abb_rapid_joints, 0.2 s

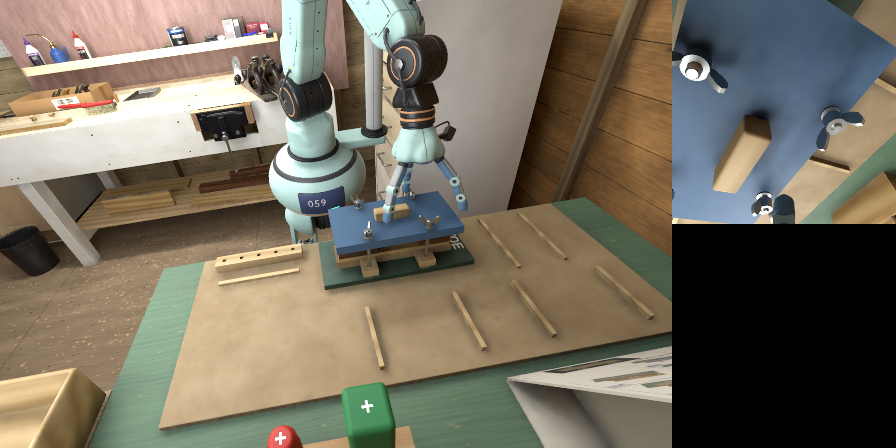R joints -26 12 115 -12 38 36, 410 182 154, 17 0 -99, 98 -1 17, 142, tips 0 -83 146, 71 41 146, -71 41 147. Torso joints 285. Base. Camera 918 -15 522, -79 4 -61, 14 98 -11
MoveAbsJ [-26.2,11.9,115.4,-12.5,37.8,36.0], vmax, fine, tool0;
g_MoveTo 142.1;
Set_thumb [0.0,-83.3,146.0];
Set_index [71.3,41.1,146.3];
Set_middle [-71.3,41.0,146.6];
Set_torso [284.7];
Set_base [0.0,0.0,0.0];

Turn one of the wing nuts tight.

MoveAbsJ [-26.3,10.3,114.3,-11.7,40.6,35.4], vmax, fine, tool0;
Set_thumb [0.0,-84.7,145.5];
Set_index [71.3,40.8,146.2];
Set_middle [-71.3,40.6,146.5];
Set_base [0.0,-0.1,0.0];
